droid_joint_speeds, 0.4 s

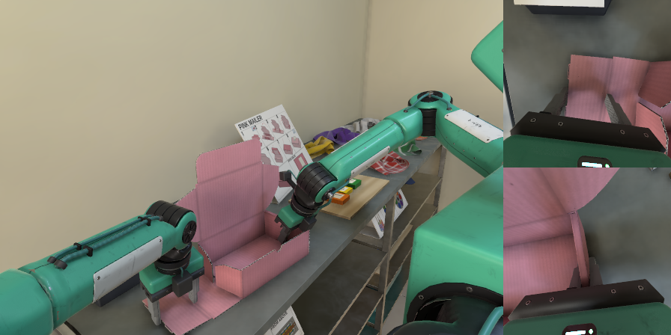R joints 106 34 -114 117 -114 67 -93, 589 -111 21, 47 2 -88, 5 -100 0, 9. L joints 100 52 -104 116 83 -75 65, 560 231 16, 20 -4 -98, 1 -100 4, 72. Torso joints 492. Base. Camera 19 463 501, 73 -60 -33, -65 -76 -4

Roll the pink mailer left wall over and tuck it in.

[0.00, 0.00, 0.00, 0.00, 0.00, 0.00, 0.00, 1.00, 0.04, -0.01, 0.07, -0.01, 0.05, -0.07, 0.24, 0.36, 0.001, 0.000, 0.000, 0.000]
